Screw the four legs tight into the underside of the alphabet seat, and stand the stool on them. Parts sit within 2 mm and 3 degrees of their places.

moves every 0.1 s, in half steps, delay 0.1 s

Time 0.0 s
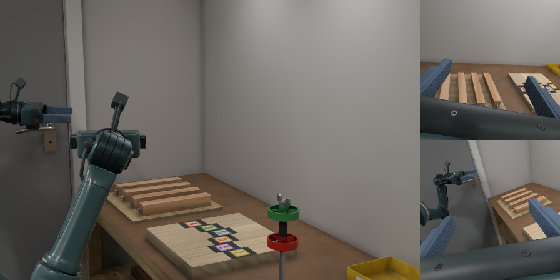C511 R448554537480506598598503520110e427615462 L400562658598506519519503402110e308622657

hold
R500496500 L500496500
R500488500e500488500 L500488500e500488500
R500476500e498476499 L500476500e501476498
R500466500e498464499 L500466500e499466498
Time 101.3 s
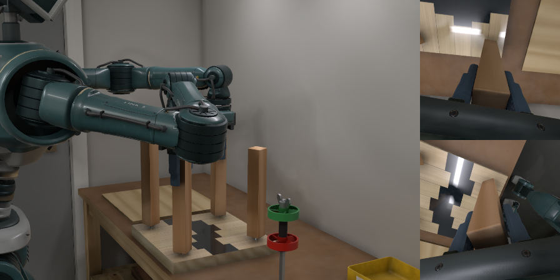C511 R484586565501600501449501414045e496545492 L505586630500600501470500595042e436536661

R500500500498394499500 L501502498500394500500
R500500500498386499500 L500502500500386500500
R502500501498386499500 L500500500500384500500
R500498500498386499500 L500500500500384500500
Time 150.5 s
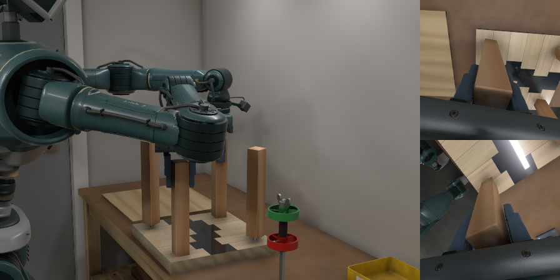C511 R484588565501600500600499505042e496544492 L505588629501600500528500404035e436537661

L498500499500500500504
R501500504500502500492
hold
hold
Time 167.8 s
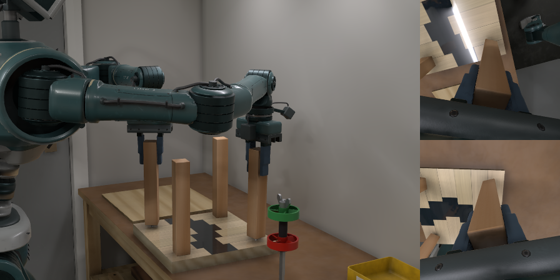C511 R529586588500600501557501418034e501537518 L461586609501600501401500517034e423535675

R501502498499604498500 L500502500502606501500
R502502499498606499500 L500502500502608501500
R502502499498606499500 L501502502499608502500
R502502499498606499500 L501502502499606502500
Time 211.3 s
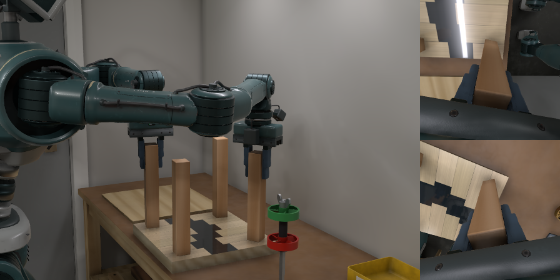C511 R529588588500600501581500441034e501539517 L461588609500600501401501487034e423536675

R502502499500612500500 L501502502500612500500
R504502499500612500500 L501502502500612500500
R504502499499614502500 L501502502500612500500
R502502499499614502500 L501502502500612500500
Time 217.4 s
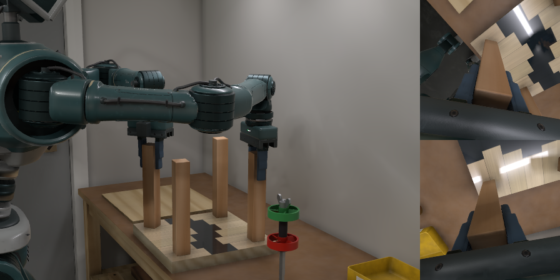C511 R529588588500600501466499594034e501537518 L461589610500600501590500456034e423537675

R501500498500598500500 L500500500500598500500
R502500499500608500500 L500500500500608500500
R502500499500610500500 L499500502499608502500
R501500498500610500500 L499500502499608502500
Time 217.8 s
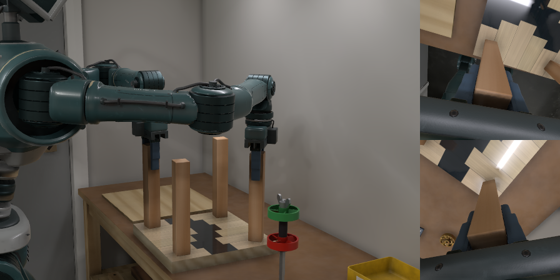C511 R529588588500600501534499594034e501537518 L461589609501600501541500409034e423537675

R501500498500610500500 L499500502500608500500
R502500499500608500500 L499500502502608501500
R502500499498608499500 L499500502502608501500
R502500499498608499500 L499500502502608501500
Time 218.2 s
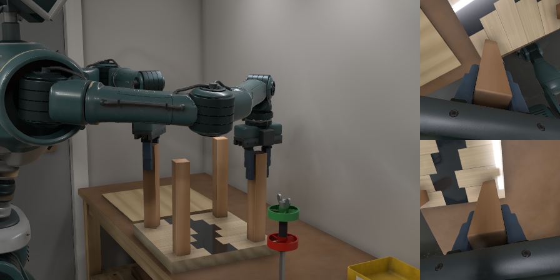C511 R529588588500600502590499543034e501538517 L461589609501600501465501407034e423537675

R501500498500610500500 L499500502502608501500
R502500499500610500500 L499500502502608501500e499490502
R502500499498608499500 L499500502502608501500
R502500499498608499500 L499500502502608501500
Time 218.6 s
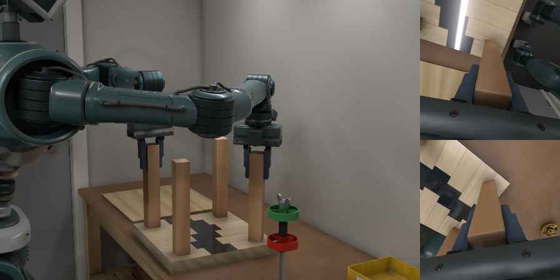C511 R529589588500600501594500466034e501539517 L461589609501600500409501459034e423536675

R502500499499610502500 L499500502500610500504
R500500500500472500500 L501500498500476500490
hold
hold
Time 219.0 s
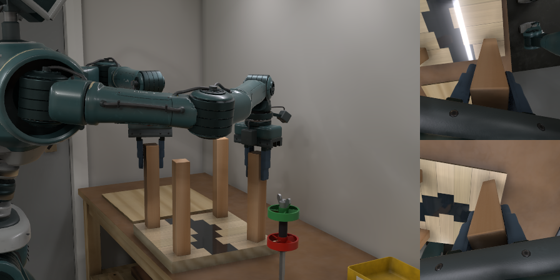C511 R529589588501600501574500433034e501539517 L461589610500600501400500493040e423536675

hold
hold
R499500502500542500500 L503500497500502500492
R499500502500584500500
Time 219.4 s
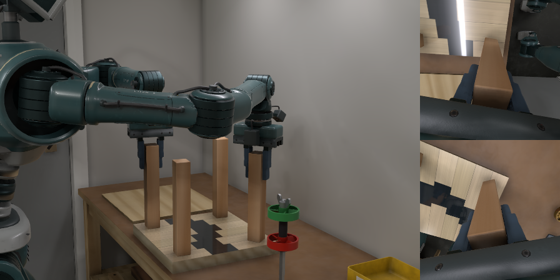C511 R529589588501600501585500448034e501539517 L461589610500600501404501473035e423536675

R499500502500602500500
R499500502500604500500
R499500502500604500500
R499500502500606500500
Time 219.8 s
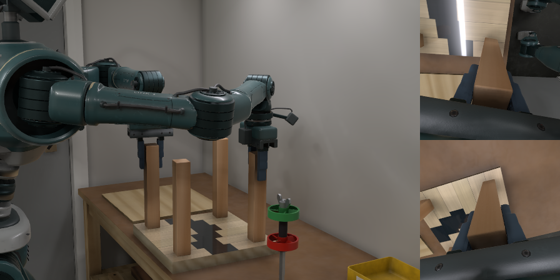C511 R529589588501600501530501405036e501540518 L461589610500600501404501473035e423536675

R500500500500484500493 L500500500500500500500
hold
hold
hold
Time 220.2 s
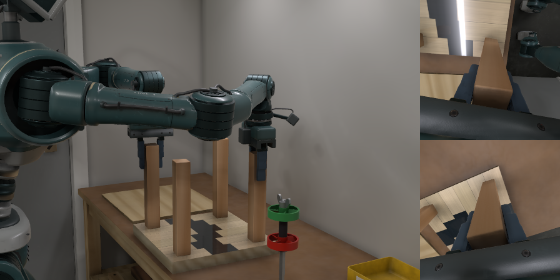C511 R529589588501600501530501405035e501540518 L461589610500600501404501472035e423536676

L500500500500502500504
R500500500500504500490 L500500500500502500490
R500500500500504500490
R500500500500504500490
hold
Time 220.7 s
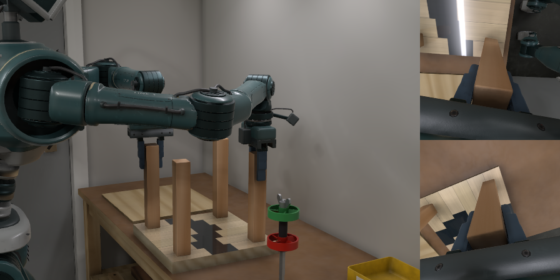C511 R529589588501600501530501405035e501540518 L461589610500600501404501472035e423536675

hold
R500500500500510500500 L500500500500508500500
R500500500500518500500 L500500500500516500500
R500500500500522500500 L500500500500522500500
R499500502500524500500 L499500498500522500500
L499500498500518500500
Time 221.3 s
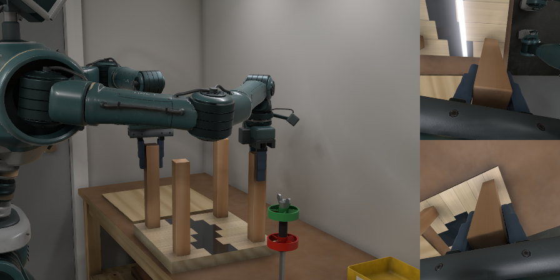C511 R529589587501600501524501403036e501540517 L461589610500600501403500477036e423536676

hold
R499500502
hold
R500500500500500500500
hold
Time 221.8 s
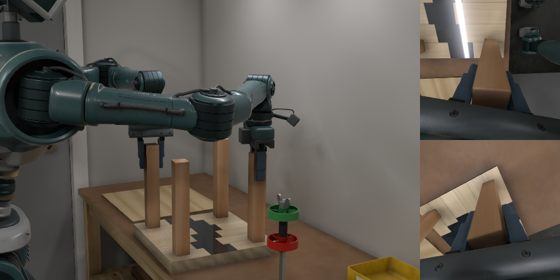C511 R529589587501600501520501402037e501540517 L461589610500600501402500482037e423536676

hold
hold
R500500500500502500521 L499500498500508500521
hold
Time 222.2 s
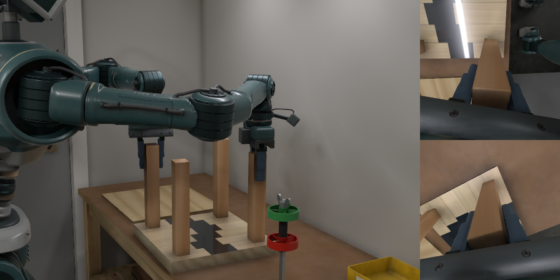C511 R529589587501600501521501402037e501540517 L461589610500600501402500482037e423536675

hold
L499500502500502500500
hold
hold
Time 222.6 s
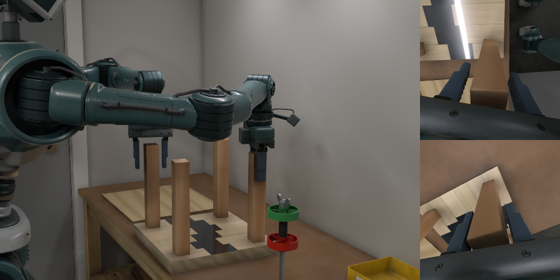C511 R529589587501600501520501402049e501540517 L461589610500600501401500485058e423536675

hold
hold
hold
R499500502500476500500
R499500502500440500500
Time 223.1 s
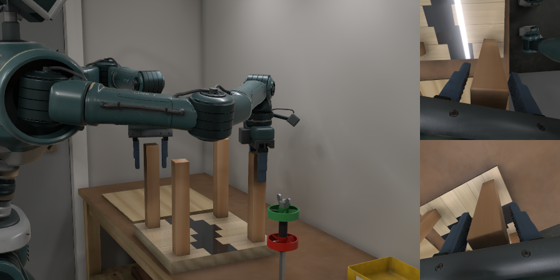C511 R529589587501600501521501402058e501540517 L461589610500600501401500485058e423536675

R499500502500414500500
R500500500500406500500
R500500500500404500500 L500500500500496500500
R500500500500406500500 L500500500500490500500
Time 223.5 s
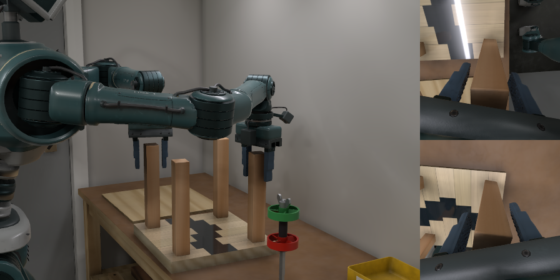C511 R529589588501600501573500432058e501540518 L461589610500600501401500485058e423536676

R499500502500406500500 L500500500500486500500
R500500500500406500500 L500500500500486500500
R500500500500404500500 L500500500500486500500
R500500500500408500508 L500500500500486500508
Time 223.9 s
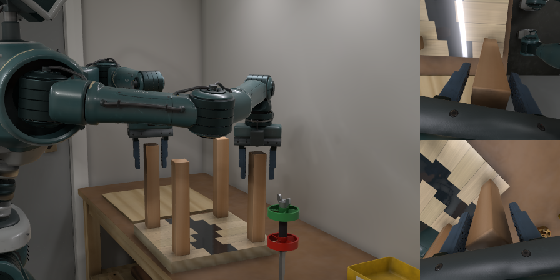C511 R529589588501600501600499494058e501539518 L461589610500600501403500475058e423536676

R499498502504436501500 L501500498496490499500
R499498502510472503500 L501500496491496495500
R499498504519494507500 L502498494483500493500
R496498507526500510500 L504498493474500490500
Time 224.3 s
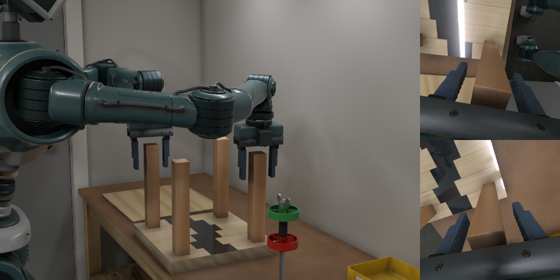C511 R529588588499600506595499532066e501539516 L461589609502600496405501470066e422537676

R495498509532502511500 L504498493468500487500
R493498508533502514500 L504498493467500486500
R496496507533500514500 L505496491467500486500
R495494509533500514500 L505496491466500488500
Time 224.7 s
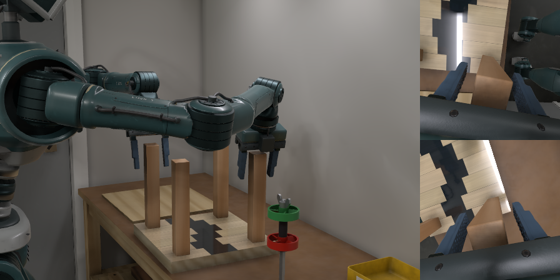C511 R528588590492596525595500531066e500543508 L462588608509597477405502470066e413542683

R495494509535500514500 L503496490466500488500
R495494509535500514500 L502494492465500486500
R496494507534500512500 L504494493465500486500
R496496507534500512500 L504498493467500486500
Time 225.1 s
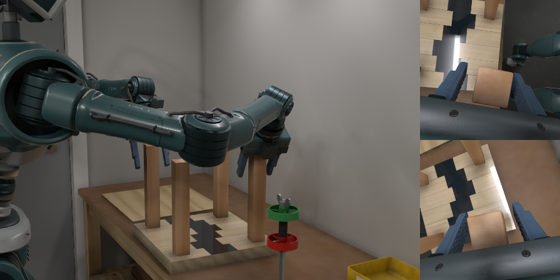C511 R527586592482584551595501532066e498548501 L463587606518585450405502469066e402548687

R496504507535500514500 L502506492467500486500
R496514507535500514500 L502514494467500486500
R496524507533498514500 L502526494466500488500
R498534506533500514500 L501536496466500488500
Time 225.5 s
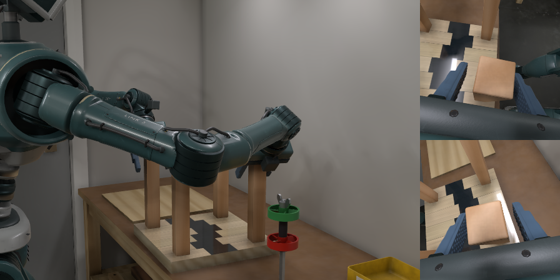C511 R526588593475566571595502532066e495556495 L463588604525568431405503469066e391555689

R498544506534500512500 L502548499468500487500
R496554505532500511500 L501556498470500487500
R498566506528500510500 L499568498472500490500
R499576504526500510500 L499576498474500490500
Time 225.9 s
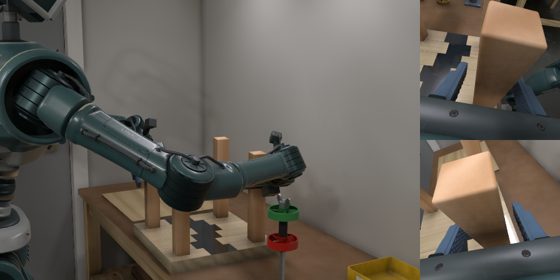C511 R526598594470545584594502533066e490567495 L464598603530547417405503468066e382565687

R499578504524500509500 L499580498476500489500
R499574504523500509500 L499578498478502489500
R499558502519500507500 L499562498483502493500
R499540502513500506500 L499542498489500495500
